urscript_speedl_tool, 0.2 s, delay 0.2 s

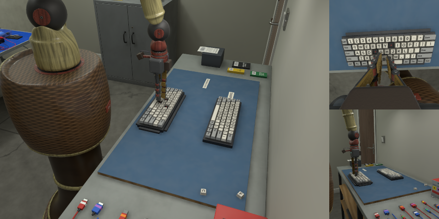R -21 585 950, 0 100 0, -34 0 -94, 13. Base. Camera 657, 0 57 82, 100 0 0

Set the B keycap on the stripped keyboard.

speedl(in_tool([0.000, 0.003, 0.007, 0.00, 0.00, 0.00]), a=5)
rq_move(238)
set_base([0.000, 0.000, 0.00])
